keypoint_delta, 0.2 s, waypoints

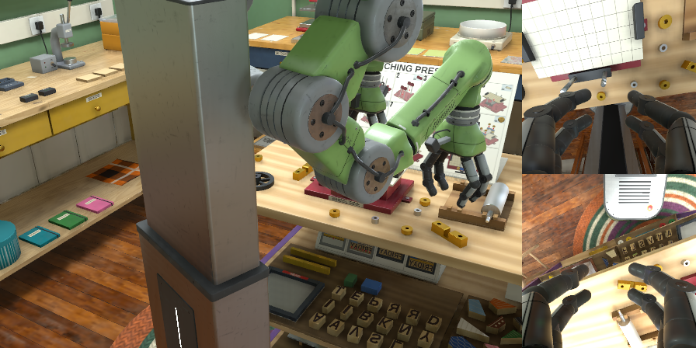R 354 531 991, 0 100 0, -61 0 79, 48, tips 18 -32 146, 18 32 147, -18 32 146, -18 -32 147. L 218 543 1265, -7 100 -7, 73 0 -69, 43, tips 18 30 146, 18 -30 147, -18 -30 147, -18 30 147. Base. Camera 715, -2 43 90, 100 4 0

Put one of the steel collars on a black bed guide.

R500500500503500496497499504t500499500i500500500m500500500r500500500 L502530456503500494497500500t500500500i500500500m500500500r500501500 B500500500
